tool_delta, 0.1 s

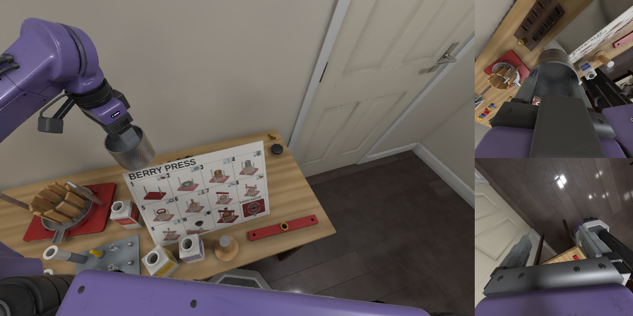R 706 368 260, -1 100 0, -15 0 -99, 94. L -270 353 304, 1 100 0, 83 0 -55, 62. Base. Head 6 54. Camera 722, 0 81 58, 100 0 0

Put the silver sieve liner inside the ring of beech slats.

R501500500500500500500 L443432511500499500503 B500500500
